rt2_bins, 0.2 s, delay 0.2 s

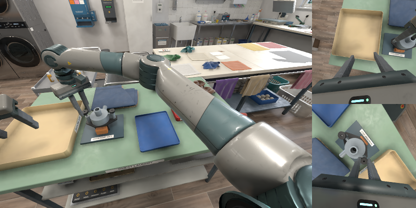R 681 83 144, 0 0 -100, -47 88 0, 25. L 592 272 210, 40 3 -91, 6 -100 0, 77. Base. Head -25 40. Camera 134 -34 563, 69 -33 -64, -43 -90 0

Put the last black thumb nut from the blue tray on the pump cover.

0 128 129 127 128 128 44 254 128 128 128 128 128 128 102 128 128 128 128 128
